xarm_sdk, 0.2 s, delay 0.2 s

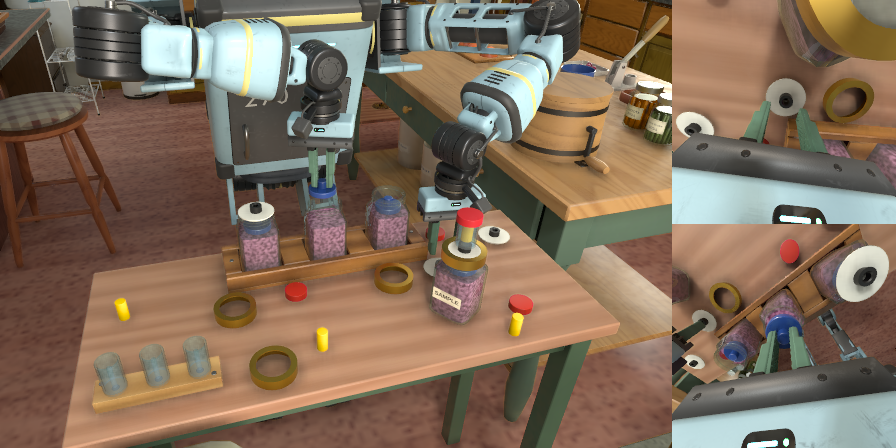R 353 7 186, 0 0 -100, -38 -93 0, 16. L 444 224 58, 1 -1 -100, -12 -99 1, 38. Base. Camera 1166 -198 627, -81 23 -54, 27 96 0
right.set_servo_cartesian([352.8, 6.5, 186.3, -179.9, -0.2, -22.1])
right.set_gripper_position(125)
left.set_servo_cartesian([443.7, 223.6, 57.7, 179.5, -0.4, -6.7])
left.set_gripper_position(290)
base.move(0.0, 0.0, 0.0)

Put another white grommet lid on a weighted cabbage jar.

right.set_servo_cartesian([351.4, 9.8, 182.8, -179.6, -0.1, -22.1])
right.set_gripper_position(56)
left.set_servo_cartesian([444.6, 223.3, 51.7, 179.7, -0.7, -6.8])
